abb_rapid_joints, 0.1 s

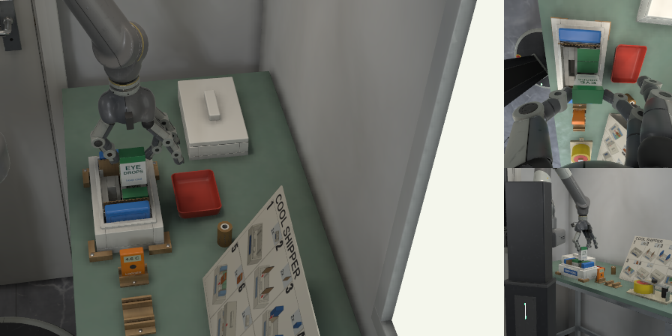R joints -28 25 -54 137 30 38 -37, 400 -132 191, 2 -1 -100, 86 -51 2, 49, tips 0 -38 175, 30 94 177, 0 34 178, -30 94 176. Torso joints 873. Base. Camera -331 -1225 1394, 51 51 -69, 74 -67 4
MoveAbsJ [-28.0,25.4,-53.6,137.0,30.4,37.6,-36.6], vmax, fine, tool0;
g_MoveTo 48.7;
Set_thumb [0.0,-37.7,175.5];
Set_index [30.3,94.3,176.6];
Set_middle [0.0,34.3,177.7];
Set_ring [-30.3,94.4,176.2];
Set_torso [872.7];
Set_base [0.0,0.0,0.0];

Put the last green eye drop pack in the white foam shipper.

MoveAbsJ [-24.1,27.6,-49.1,137.3,35.7,34.8,-39.1], vmax, fine, tool0;
g_MoveTo 33.9;
Set_thumb [0.0,-29.3,173.8];
Set_index [30.3,94.2,176.7];
Set_middle [0.0,22.7,174.8];
Set_ring [-30.3,94.0,176.7];
